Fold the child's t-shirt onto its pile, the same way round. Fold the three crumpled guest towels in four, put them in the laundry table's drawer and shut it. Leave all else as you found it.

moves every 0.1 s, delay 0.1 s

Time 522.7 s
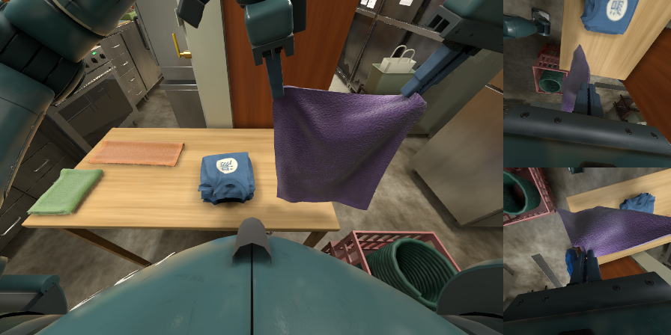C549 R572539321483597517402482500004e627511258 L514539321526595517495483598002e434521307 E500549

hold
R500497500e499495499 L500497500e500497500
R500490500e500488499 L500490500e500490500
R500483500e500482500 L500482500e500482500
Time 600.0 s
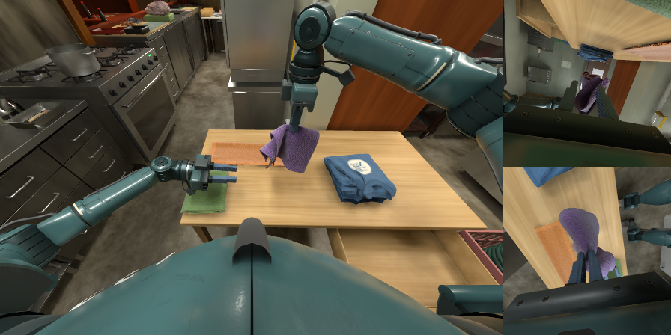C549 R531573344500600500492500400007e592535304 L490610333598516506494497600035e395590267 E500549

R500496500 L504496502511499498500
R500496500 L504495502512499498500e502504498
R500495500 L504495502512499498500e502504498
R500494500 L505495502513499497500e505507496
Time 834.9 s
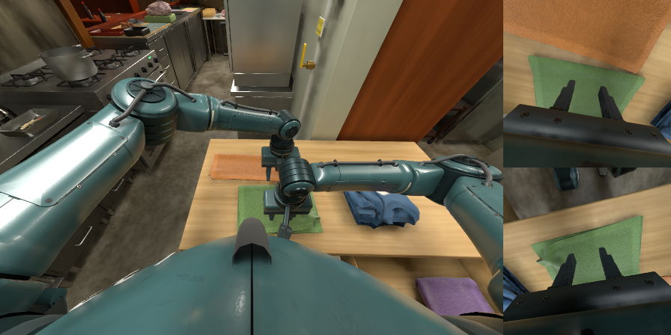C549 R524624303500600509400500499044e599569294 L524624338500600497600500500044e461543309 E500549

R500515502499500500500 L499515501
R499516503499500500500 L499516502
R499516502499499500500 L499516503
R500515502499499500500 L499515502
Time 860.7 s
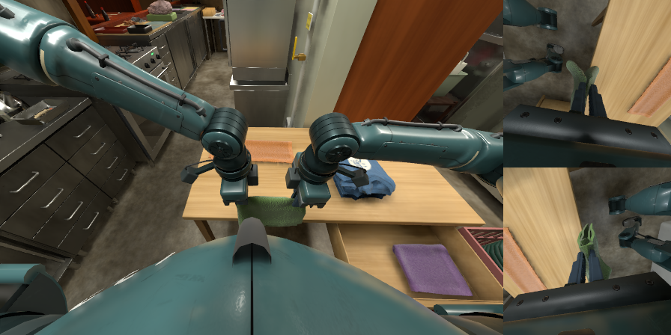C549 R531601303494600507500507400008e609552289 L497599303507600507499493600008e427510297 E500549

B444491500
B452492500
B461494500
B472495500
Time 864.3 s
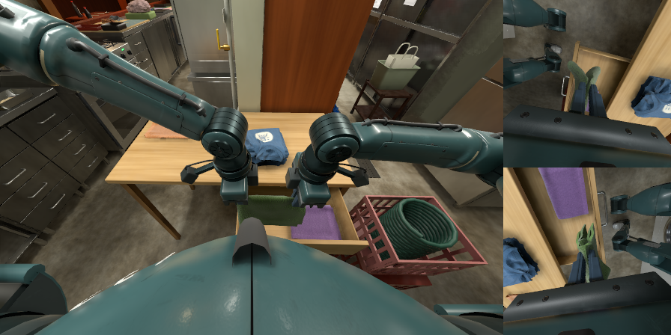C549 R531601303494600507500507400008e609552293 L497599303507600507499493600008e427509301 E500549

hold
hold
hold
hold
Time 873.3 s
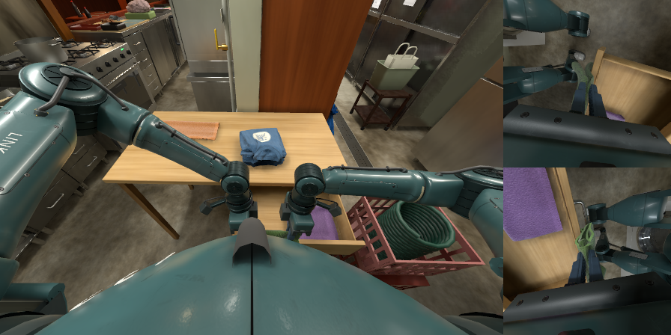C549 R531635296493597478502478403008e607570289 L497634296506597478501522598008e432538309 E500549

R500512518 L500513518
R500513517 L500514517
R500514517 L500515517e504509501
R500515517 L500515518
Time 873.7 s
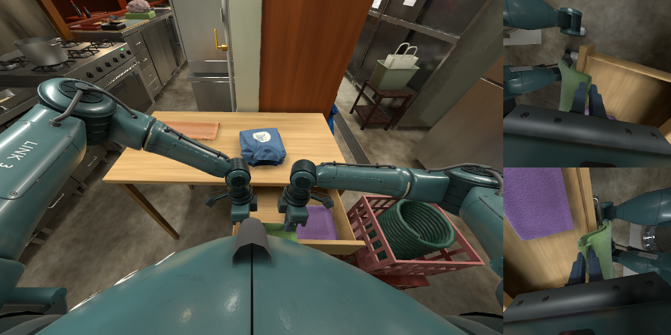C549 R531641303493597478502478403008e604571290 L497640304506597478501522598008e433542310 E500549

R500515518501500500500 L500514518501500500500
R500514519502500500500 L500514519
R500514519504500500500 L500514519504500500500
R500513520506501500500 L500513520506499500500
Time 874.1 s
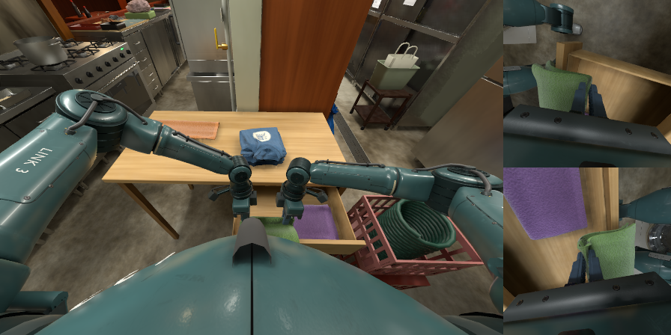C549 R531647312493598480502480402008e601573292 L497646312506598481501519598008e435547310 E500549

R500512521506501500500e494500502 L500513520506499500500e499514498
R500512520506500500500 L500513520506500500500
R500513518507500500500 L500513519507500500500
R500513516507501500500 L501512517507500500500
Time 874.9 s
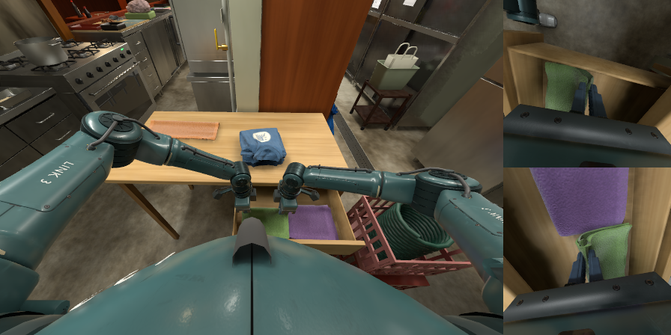C549 R531658326493600500501500400008e597577292 L497658326507600500500500600008e437557309 E500549

R500509508508501500500 L500509508508499500500e499508498
R500509507508501500500 L500509507508499500500e499508498
R500508507507500500500 L500508507507500500500e499508498
R500507506507500500500 L501507506506500500500e500508498
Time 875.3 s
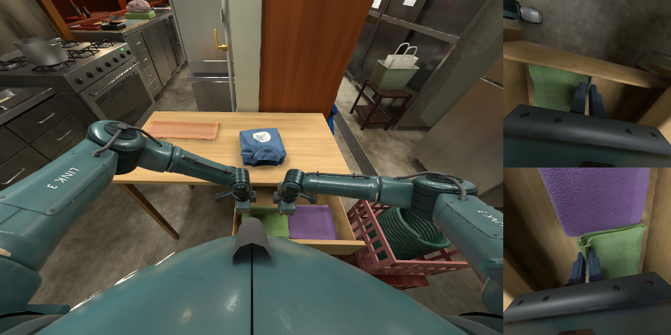C549 R531662329493599511500511401008e597579291 L497662330506599511499489599008e437561308 E500549

R500506504507501500500 L501506505506499500500
R500506503506501500500 L501506503506499499500
R500506503505500500500 L500505502506500499500
R500504503505500500500 L500505502505500500500e497508497
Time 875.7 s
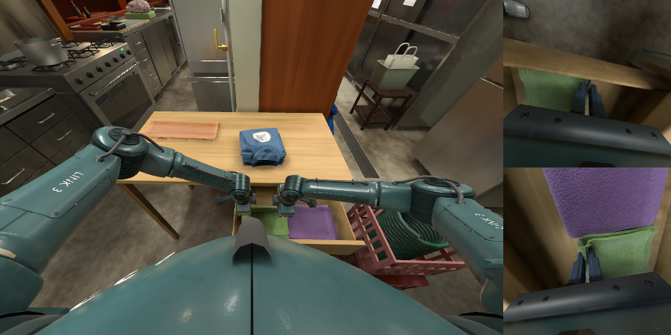C549 R531665331493598519499519402008e597580290 L497664331507598520498480598008e437563307 E500549

R500502501
R500501500 L500501501501500500500
R500500500501500500497
R500500500
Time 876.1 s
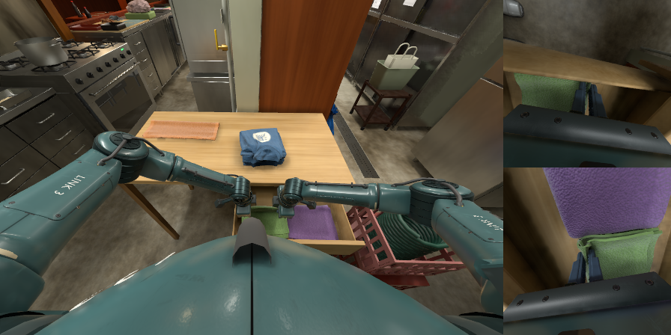C549 R531665331493597522499522402007e597581290 L497665332507597522498478598008e436565306 E500549

hold
hold
R500500500500500500506 L499500500500500500505
R500500501
R500500501500500500506 L500500501500500500507
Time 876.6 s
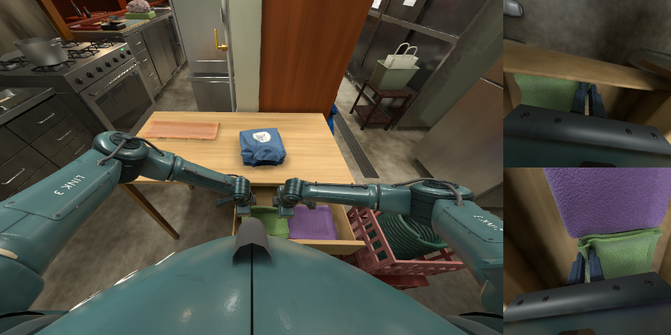C549 R531665331493597522499522402014e597581290 L497665332507597522498478598013e436565306 E500549

R500500501
R500500501
hold
L500500500
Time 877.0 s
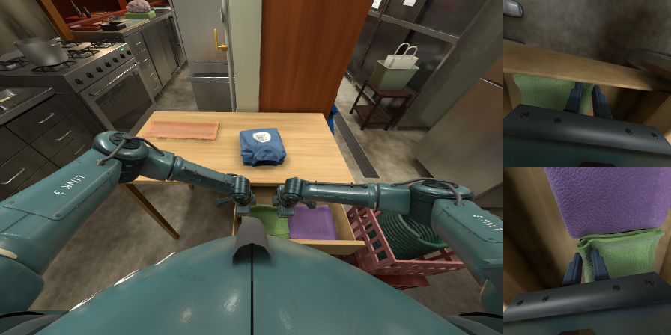C549 R531665331493597522499522402020e597581290 L497665332507597522498478598020e436565306 E500549

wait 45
R500500500500500500510 L500500500500500500510
L500500501
R500500501
hold
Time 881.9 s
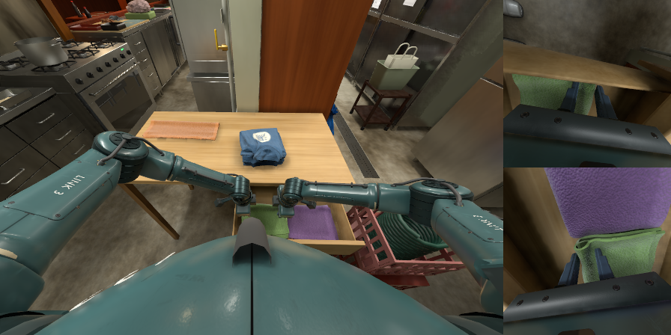C549 R531665332494597522499522402030e596581290 L497665332507597522498478598030e436565307 E500549

R500500501500500500510 L500500500500500500510
hold
hold
hold
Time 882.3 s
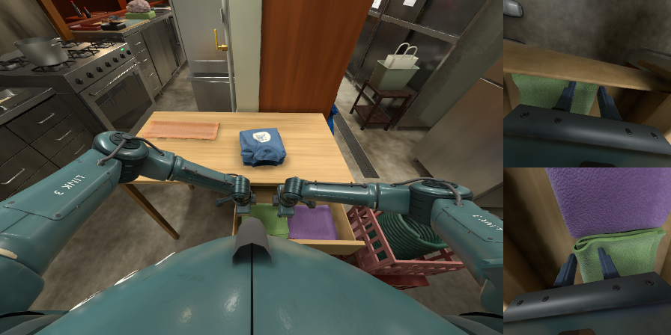C549 R531665332493597522499522402040e596581290 L497665332507597522498478598040e436565307 E500549

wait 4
R500496500 L500496501
R500488500 L500488501
R500481500 L500481500
R500476500 L500477499
R500473500 L500473499
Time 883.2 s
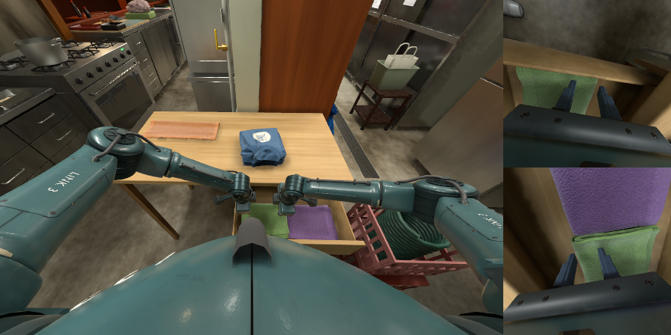C549 R531659332493597522499522402040e599578290 L497659332507597522498478598040e434560307 E500549

R500472499 L500471499
R500470498e508484504 L500470497e494478503
R501468496 L500469495
R500469494 L500469494
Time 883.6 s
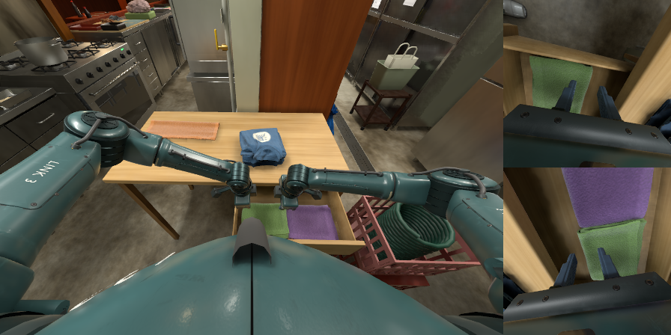C549 R532646331493597522499522402040e602571291 L497646331507597522498478598040e430551308 E500549

R500470492 L500470493
R500471491 L500472491
R500473491 L500473491
R500477492 L500477491
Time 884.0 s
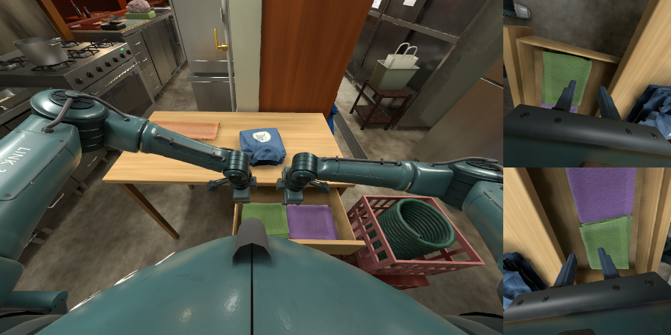C549 R532632327493597522499522402040e606566291 L497632328507597522498478598040e427543308 E500549

R500481493 L500481492e497485499
R500487494 L500487494
R500494497 L500494497
hold
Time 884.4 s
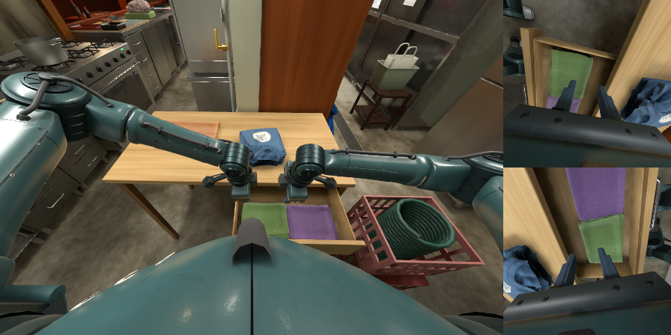C549 R532625324493597522499522402040e607564291 L497625325507597522498478598040e426539308 E500549

hold
hold
B500502500
B500505500
B500509500
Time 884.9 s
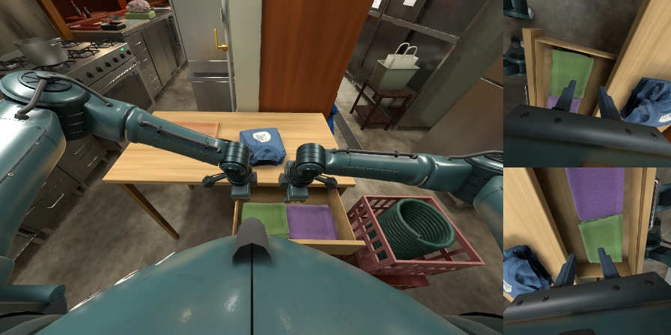C549 R531625324493597522499522402040e606564291 L497625325507597522498478598040e425539308 E500549

B501513500
B501516500
B501519500
B501522500
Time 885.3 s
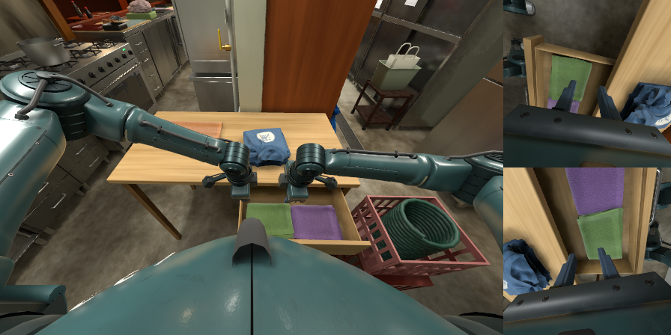C549 R532625324493597522499522402040e606564291 L497625325507597522498478598040e425539308 E500549

B501525501
B502528501
B502530500
B502532500
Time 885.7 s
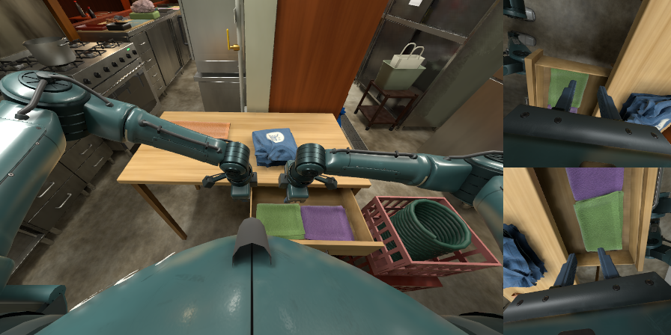C549 R532625324493597522499522402040e605564291 L497625325507597522498478598040e424539308 E500549

B501534500
B501535500
B502536500
B502538501
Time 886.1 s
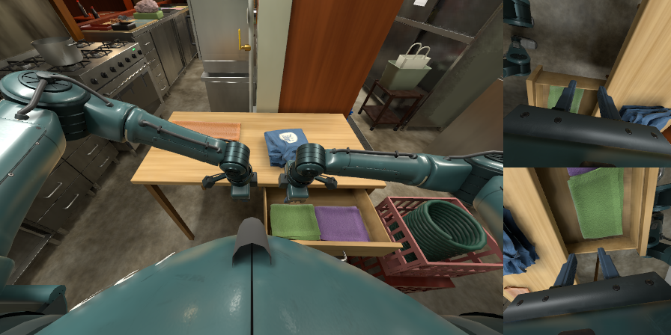C549 R532625324493597522499522402040e605564292 L497625325507597522498478598040e424539308 E500549

B502538501
B502538500
B502538500
B502537500
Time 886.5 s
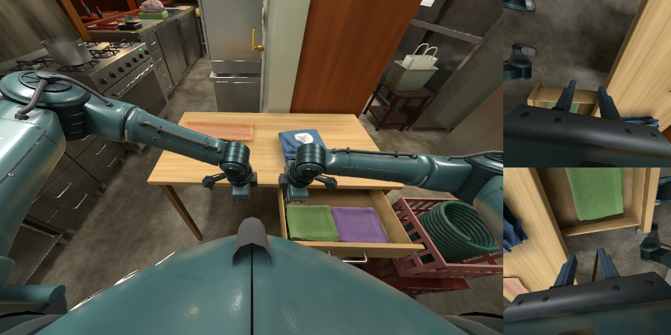C549 R532625324493597522499522402040e605564291 L497625325507597522498478598040e424539308 E500549

B502536501
B502535501
B502533500
B501531500
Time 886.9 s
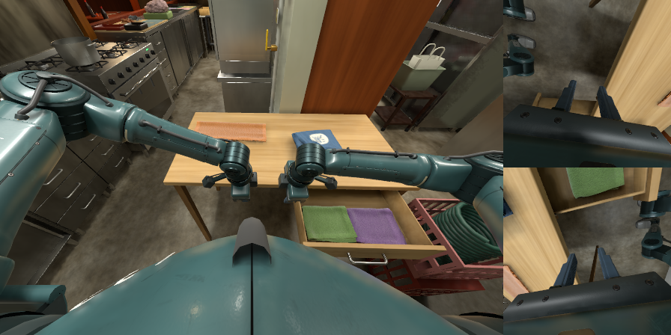C549 R532625324493597522499522402040e605564291 L497625325507597522498478598040e424539308 E500549

B501529500
B501527500
B502524500
B501521500
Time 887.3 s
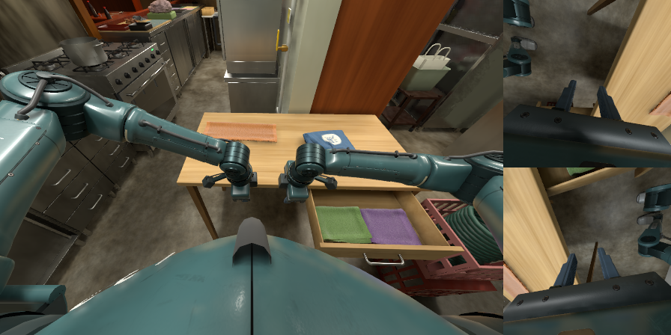C549 R532625324493597522499522402040e606564291 L497625325507597522498478598040e425539308 E500549

B501518500
B501515500
B501512501
B500508501
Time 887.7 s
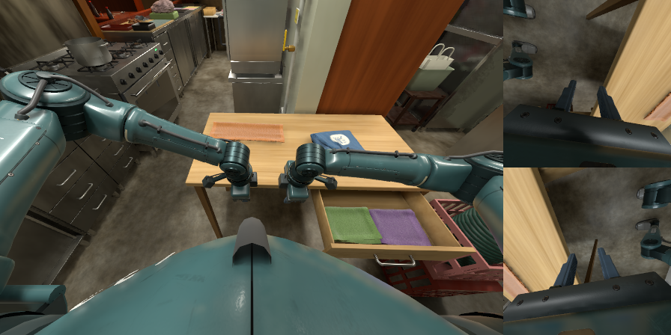C549 R532625324493597522499522402040e606564291 L497625325507597522498478598040e425539308 E500549

B500504500
B502502499
B511502500
B523503500
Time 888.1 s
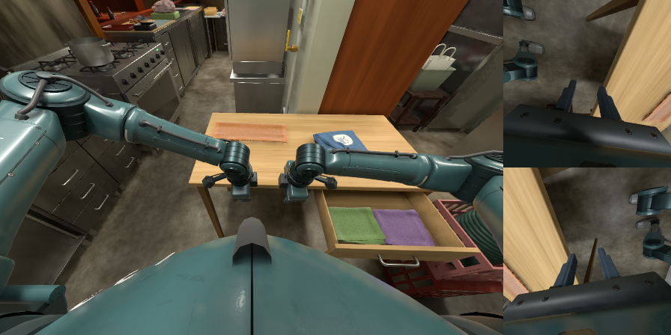C549 R531625325493597522499522402040e606564293 L497625325507597522498478598040e426539309 E500549

B536505500
B546508500
B554509500
B559510500
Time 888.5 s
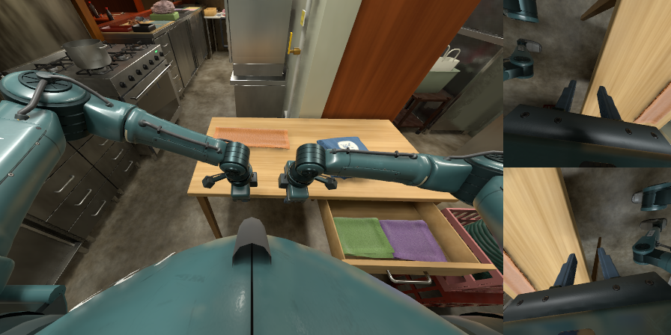C549 R531625324493597522499522402040e606564295 L497625325507597522498478598040e425539311 E500549

B561510500
B560510500
B557509500
L500500500 B550508500
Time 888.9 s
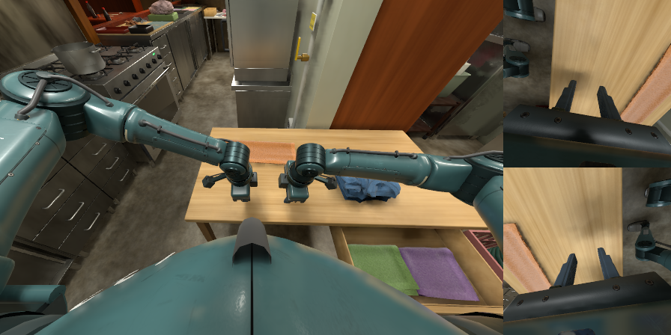C549 R532625324493597522499522402040e606564294 L497625325507597522498478598040e426539311 E500549

B542506500
B531505500
B519503500
hold
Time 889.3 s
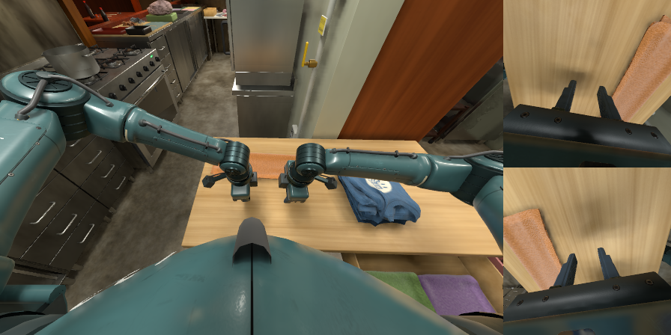C549 R532625324493597521499521402040e607564291 L497625325507597522498478598040e426539308 E500549

hold
hold
hold
hold
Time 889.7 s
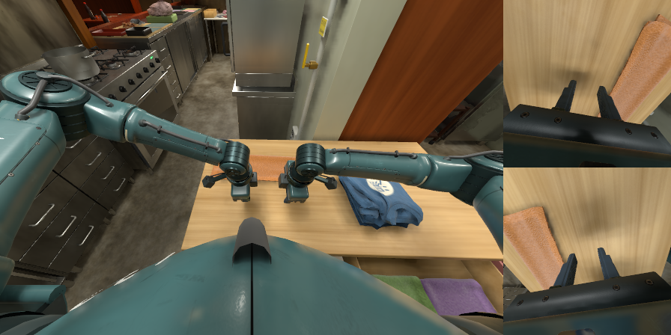C549 R531625324493597522499522402040e607564292 L497625325507597522498478598040e426539308 E500549

hold
R500500501500500500504 L500500501500500500503
R500500508499500500500 L498500509499500500500
R500500516498500499509 L496500517498500501506
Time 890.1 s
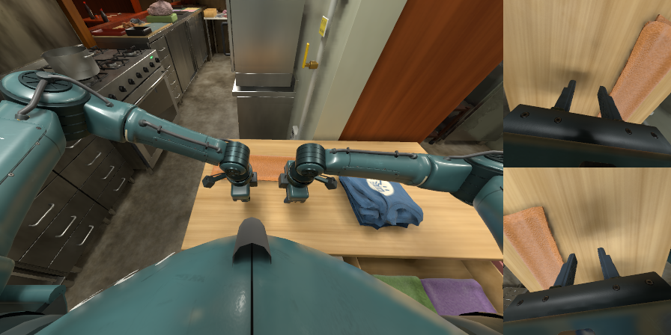C549 R532625325493597521499521402044e606564292 L497625326507597522499478598043e426539308 E500549

R500500522497500498500 L494500523497500502500
R500500526496500498506 L494500526496500502506
R500500528496500499500 L494500529496500502500
R500500529496500499507 L494501530496500502507
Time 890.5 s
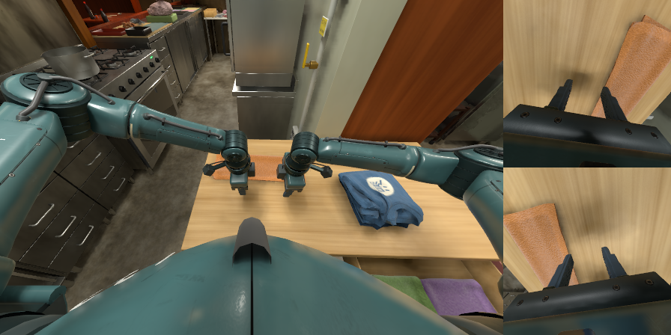C549 R532625335496599516499516401055e601563296 L494625336504599517499484599055e427540308 E500549

R500500530495500498500 L493501531495500502500
R500500530495500498507 L493500531495500502507
R501500530495500498500 L494500531496500502500e513505502
R501501528496500498500 L494501530496500502500e518505503
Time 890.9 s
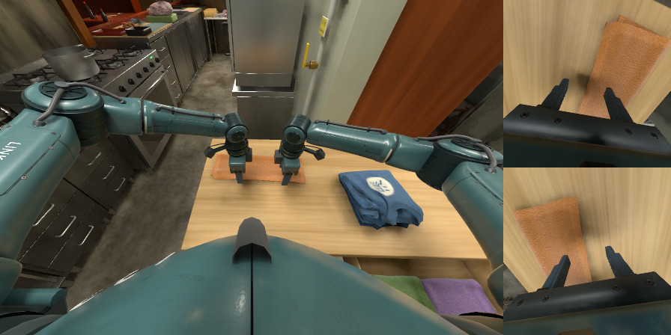C549 R532625348498600508500508400069e592562301 L491625350501600509499491600069e432543309 E500549

R501504526497500499500 L494504528496500501500
R501508524497500499500 L495508526497500500500
R501514522 L495513523498500500500
R500517519498500500500 L496516521498500500500
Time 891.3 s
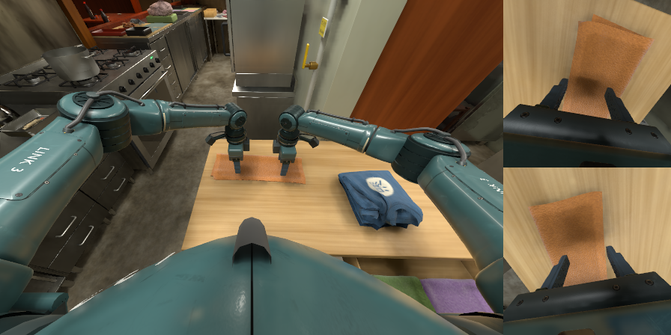C549 R532628360500600503500503400069e582563305 L489628362500600503500497600069e440550310 E500549

R501517516 L497517518498500501500
R501514513499500500500 L497515514499500501500
R501508507 L498508508500500500500
hold
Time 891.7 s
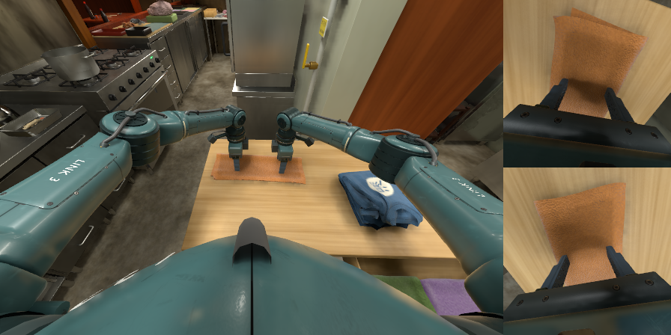C549 R532635366500600500500500400069e574565306 L487635368500600499500501600069e448557309 E500549

hold
L500500500
hold
hold
R500501500 L500501500
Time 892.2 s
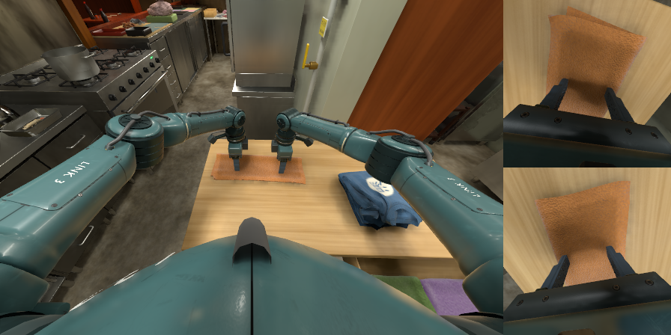C549 R532635366500600500500500400069e575565306 L487635369500600500500500600069e448557309 E500549

hold
R500502500 L500502500
L500502500
R500502500
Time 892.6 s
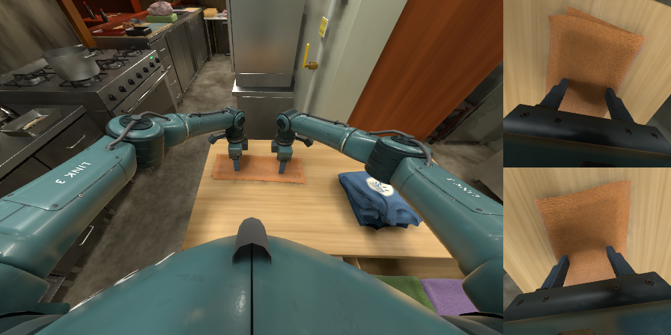C549 R532636366500600500500500400069e574566306 L487636369500600500500500600069e449557309 E500549

L500501500
R500501500 L500502500
R500501500 L500502500
L500502500
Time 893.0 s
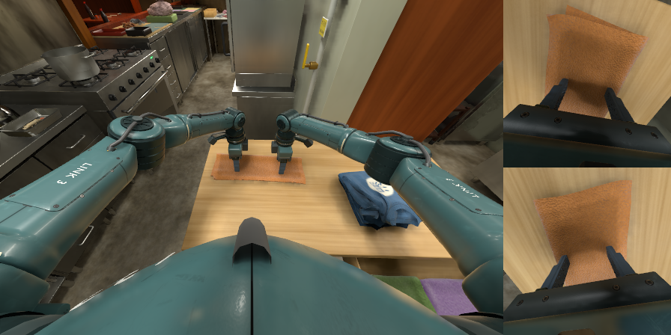C549 R533636366500600500500500400069e574566306 L487637369500600500500500600069e449557309 E500549

R500501500
R500502500 L501501499
R501502497 L502501496
R502501493 L502502493
